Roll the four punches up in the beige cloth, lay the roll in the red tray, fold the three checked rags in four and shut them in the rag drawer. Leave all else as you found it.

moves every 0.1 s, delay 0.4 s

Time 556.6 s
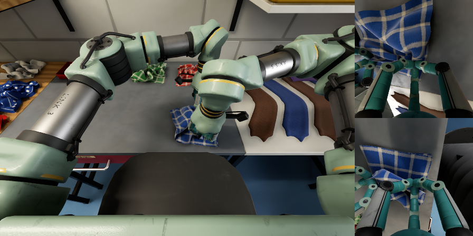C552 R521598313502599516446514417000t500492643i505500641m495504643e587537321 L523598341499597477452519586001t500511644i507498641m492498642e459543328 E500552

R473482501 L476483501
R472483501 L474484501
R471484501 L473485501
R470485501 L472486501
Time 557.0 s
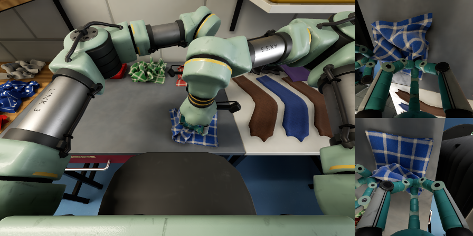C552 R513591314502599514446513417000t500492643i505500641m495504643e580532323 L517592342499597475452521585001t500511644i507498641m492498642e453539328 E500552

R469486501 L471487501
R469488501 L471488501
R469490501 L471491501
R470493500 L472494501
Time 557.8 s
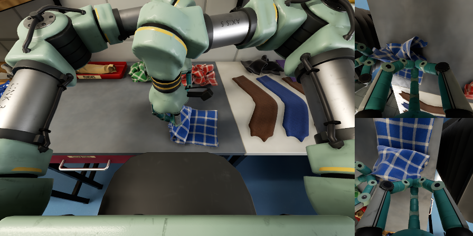C552 R494583316502599514446513417000t500492643i505500641m495504643e561525324 L499585343499597475452522585001t500511644i507498641m492498642e437533327 E500552

R475513501 L476512501
R475517501 L476516501
R475520500 L477519500
R475523500 L477522500e480519498
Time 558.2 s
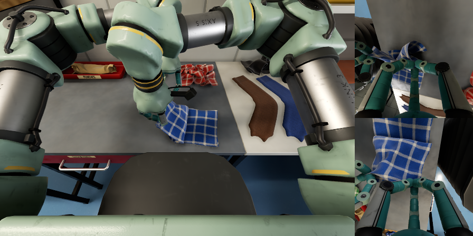C552 R485585317501599514446512417000t500492643i505500641m495504643e552526325 L490586344499597475452522585001t500511644i507498641m492498642e429534326 E500552

R476527500 L478525501
R478528500 L480526501
R485521500 L486519501
hold
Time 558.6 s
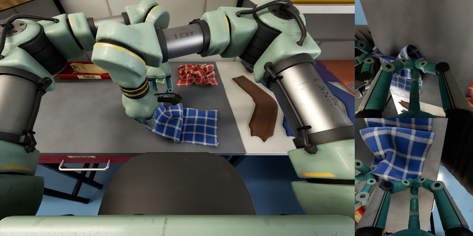C552 R477591317501599514446512417000t500492643i505500641m495504643e544531325 L482592345499597475452522585001t500511644i507498641m492498642e422538325 E500552

hold
L501499499
hold
hold
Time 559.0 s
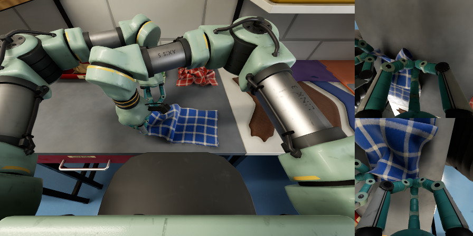C552 R471599318501599514446512417000t500492643i504500641m495504643e538536325 L477599345499597474452522585001t500511644i507498641m492498642e418543324 E500552

R499499499 L499499499
R498499499t500516490i482492487m520488484 Lt500484490i481509487m520509486
Rt500502498i497501499m504496496 L499498499t500496497i495501498m506501497
R499498499t500492503i509508505m492503503 L499498499t500508502i508493505m492493504
R499498499t500486503i516512506m485507504 L499497499499500501500t500512503i513491506m488490505
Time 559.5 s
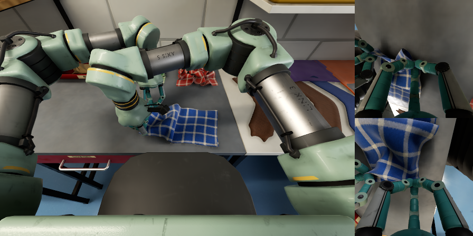C552 R471599318501599514446512417000t500492643i504500641m495504643e538536326 L477599345499597475452522585001t500511644i507498641m492498642e417543324 E500552

R499497499t500489503i514511506m488506503 Lt500513504i513491506m487491505
R500497499t500490501i513508503m488507502 L500497499t500509502i510494502m490494502
R501496499t500497500i504503500m496502500 L501496499t500504500i504497500m496498500
R504492498t500496500i504502500m496503500 L503492499501500500500t500503499i503498499m497499499
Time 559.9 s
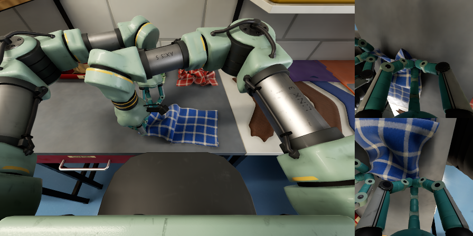C552 R470599318501599514446512417005t500487645i508503643m491506644e538536325 L476599345499597475452522585009t500514644i510495643m490494644e417543324 E500552

R508486497500499500500t500497500 L507486498501501500500t500503500i502498500m498499500
R517477496500498500500t500496500i503501500m497502500 L515477497502502499500i503498500m497499500
R525470495500496499500t500497500i503502500m497501500 L522470497503503499500t500502500m497498500
R531472495500496499500m498501500 L528472497503504499500m498499500
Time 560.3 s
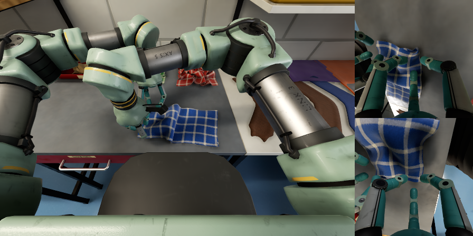C552 R470598318501599514446512417032t500476647i521512647m479512647e537536325 L476598345498596474452522585034t500525647i522488647m479487647e417542324 E500552

R534480495500495499500t500498500 L530479497503505499500t500501500
R534489495500495500500t500499500 L530489496502505499500
R534495495500496499500t500499500i501500500m499501500 L529495497502505498500t500501500i501500500
R534498495499496499500e533503502 L530498497502505498500
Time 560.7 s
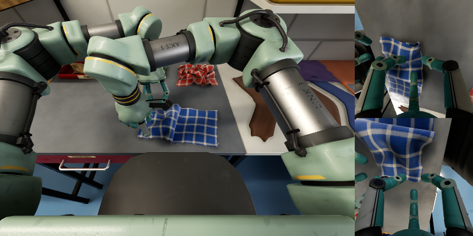C552 R475591317501599514449513415040t500472647i524514647m476514647e544530325 L481591345498597476454520587040t500528647i524486647m476486646e422537325 E500552

R535499495499496499500t500499500e534506502 L531499497502505498500
R536500495499495499500e536506501 L532499497501505499500
R537500495499495499500i501501500m499500500 L533500498501506499500m499499500
R538500495499495499500 L534500497501506499500
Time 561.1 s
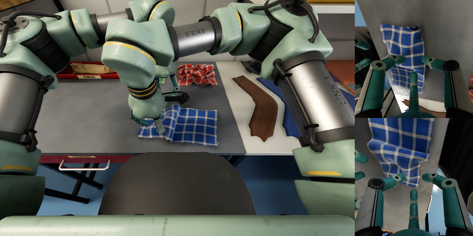C552 R486588315501599514453513413043t500471647i525515647m475515647e554528325 L490588344498598479460519590041t500529647i525486647m475486646e429535326 E500552

R539500495499495499500t500499500 L534501497502506498500
R541501495499495499500 L535501497502506498500
R542501495499495499500m499501500 L536501498502506498500t500501500
R543502495499495499500 L537501498501507499500
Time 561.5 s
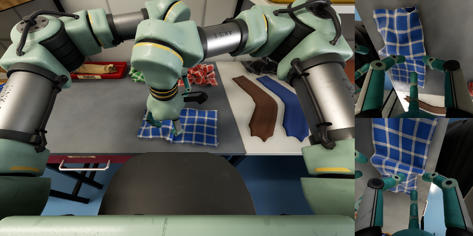C552 R498588314501599513458512410044t500470647i526515647m474515647e566529325 L501588344498598480466518592042t500529647i525486647m475486647e438535328 E500552

R544502495499495499500t500499500i501500500 L538502498501507499500
R545503495499495499500 L539503498501507499500
R543503496499495499500 L538503498501506499500
R531502496 L528502498501505499500
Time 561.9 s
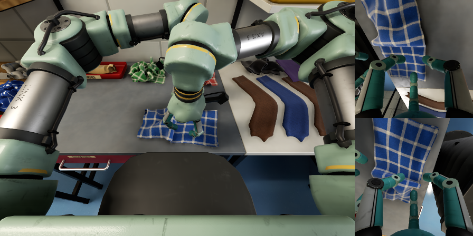C552 R511589313501599512463512408046t500469647i527515647m473515647e580530322 L512589343499598482472517595043t500530647i525486647m474485647e449535328 E500552

R517501497 L515501498
L504500499500501499500
L499499499
hold
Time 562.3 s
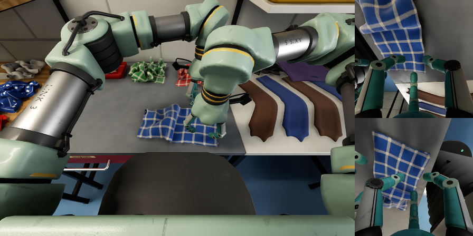C552 R525590311501599511469511406047t500468647i527515647m473516647e594531317 L524590343498598482480517597043t500530647i525486647m474485647e461536327 E500552

hold
hold
hold
R498499499 L498498498
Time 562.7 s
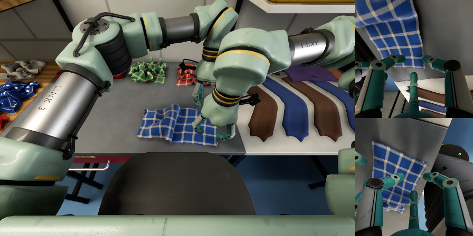C552 R528590311501599511470511405047t500468647i527515647m473516647e596532316 L527590343499598482482517597043t500530647i525486647m474485647e462536327 E500552

hold
hold
hold
hold
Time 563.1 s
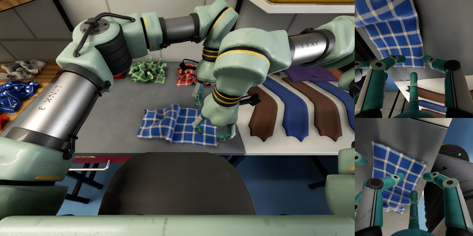C552 R528590311501599511470511405047t500468647i527515647m473516647e596532316 L527590342499598482482517597043t500530647i525486647m474485647e462536327 E500552

R499501498502501500500i500501500 L504504497503506499500
R498504497504501500500t500499500i501501500m499500500 L509509495506511498500
R498506496505502500500 L513514493508515498500
R499507496505502500500m499501500 L513514493508515498500t500499500
R499507496505502500500 L511514493507514498500
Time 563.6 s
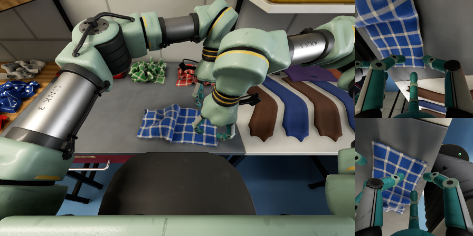C552 R528591311501599511470511405047t500468647i527516647m473516647e596532316 L527590342499598482482517597043t500530647i525486647m474485647e462536327 E500552

R499507497505501500500 L509514494507512498500
R499507498504501500500 L506513496506510498500
R499507498504501500500 L504512497504508499500e501512501
R499507499 L502512498503506499500
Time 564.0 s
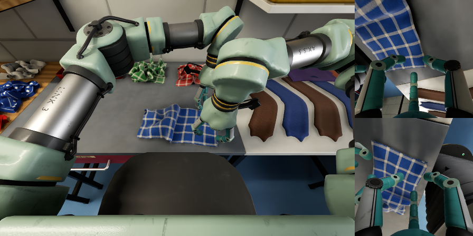C552 R528593310501599516468516407049t500467647i528516647m472516647e594532317 L531595341499600491497509600043t500530646i525486647m474485647e464538327 E500552

R499506500502500500500 L501512498503505499500
L500511499503504499500
L500510499502504500500
R499500499 L499507499
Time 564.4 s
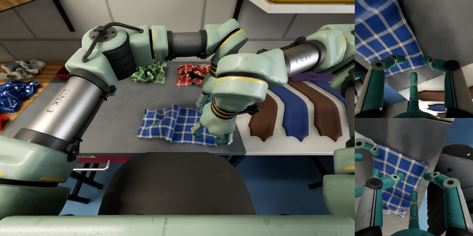C552 R528595310501598521466520408050t500467647i528516647m472517647e593534318 L533599340500600497509503600043t500529646i525486647m474485647e465541327 E500552

hold
hold
hold
hold
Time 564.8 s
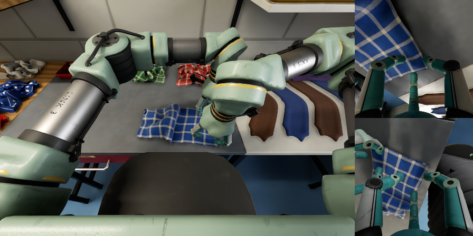C552 R527591307501598522467521408050t500467647i528516647m472517647e592529315 L533598336500600499513501599043t500529646i525486647m474485647e464538323 E500552

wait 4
L499500500
L499501500
L499503499
L499504499
L499505499
L499505499
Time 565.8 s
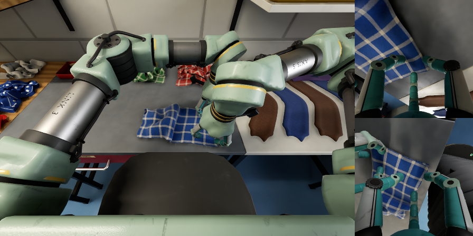C552 R527592307501598522467521408050t500467647i528516647m472517647e592529315 L533599336500600500514501599043t500529646i525486647m474485647e464538323 E500552

L499505499
L499505499
Lt500497499i496502499m503502499
R499499500 Lt500489497i486507495m513507496
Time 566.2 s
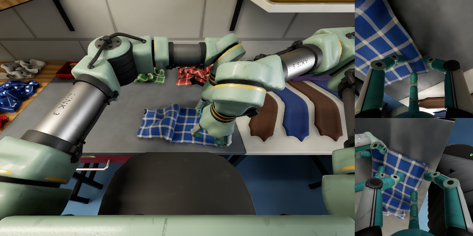C552 R527592307501598522467521408050t500467647i528516647m472517647e592529315 L533601336500600499514501599043t500529646i525486647m474485646e464539323 E500552

Lt500482493i477512489m521512490
L499502500t500482492i477513488m522513489
L498500499t500486494i483510491m517510491
L499500498t500495499i495503499m505503499
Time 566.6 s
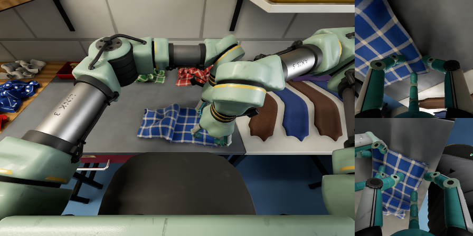C552 R528597310501598522467521408050t500467647i528516647m472517647e593534318 L534606340500600499514501599040t500528646i524487646m476486645e465545328 E500552

L499501498t500501503i499499503m501499503
L499503499t500502503i501498503m499498503
L499504499t500503503i502498503m498498503
L499504498500500500500t500502503i502498503m497498503
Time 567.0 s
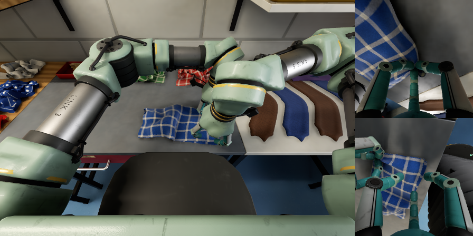C552 R527592307501598522467521408050t500467647i528516647m472517647e592529315 L533602337500600499514501599003t500511640i507497638m492497639e464540323 E500552

Lt500504503i503497503m496497504
Li504497503m495497504
L499504499t500505503i505497503
Lt500508503i507495503m492495504
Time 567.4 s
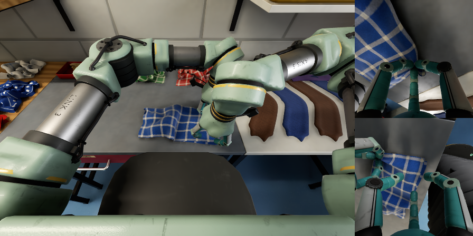C552 R528597310501598522467521408050t500467647i528516647m472517647e593534318 L534607341500600500514500599004t500511642i508496642m491495641e465545328 E500552

L499504499t500511504i510493504m490494505
Lt500511504i511493504m489493505
L499504499t500511504i511493504m488493505
L499504499t500512504i511493504m488493505
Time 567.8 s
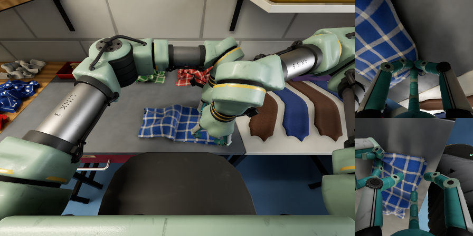C552 R528597311501598522467521408050t500467647i528516647m472517647e593534318 L534607341500600500514500599005t500512643i509495643m491495642e465545328 E500552

L499503499t500512504i511493504m487492505
Lt500512504i511493504m487492505
Lt500500501i501499501m497499502
Lt500491497i492505497m507505498
